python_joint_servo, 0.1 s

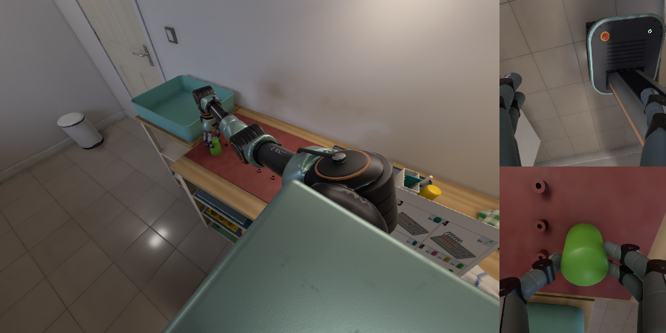R joints 56 20 39 11 -96 -122, 641 -436 938, 0 0 -100, -29 96 0, 42, tips 0 -29 145, 12 29 147, -12 30 147. L joints -50 14 133 11 -85 90, 146 259 788, -5 -4 -100, -16 -99 4, 126, tips 0 75 145, 12 -74 147, -12 -74 147. Torso joints 766. Base. Head -50 51. Camera 101 -59 1522, 40 -48 -78, -77 -64 0
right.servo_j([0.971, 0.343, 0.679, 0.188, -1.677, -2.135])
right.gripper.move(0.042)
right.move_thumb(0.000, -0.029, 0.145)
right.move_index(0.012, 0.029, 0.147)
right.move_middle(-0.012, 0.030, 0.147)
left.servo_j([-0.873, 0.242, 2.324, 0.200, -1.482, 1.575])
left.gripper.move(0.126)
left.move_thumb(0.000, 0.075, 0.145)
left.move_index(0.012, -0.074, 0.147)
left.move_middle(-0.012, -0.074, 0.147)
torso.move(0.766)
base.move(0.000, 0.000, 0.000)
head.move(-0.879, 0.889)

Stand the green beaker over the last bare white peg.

right.servo_j([0.972, 0.344, 0.689, 0.189, -1.689, -2.133])
right.gripper.move(0.027)
right.move_thumb(0.000, -0.019, 0.143)
right.move_index(0.012, 0.021, 0.145)
right.move_middle(-0.012, 0.020, 0.145)
head.move(-0.878, 0.889)
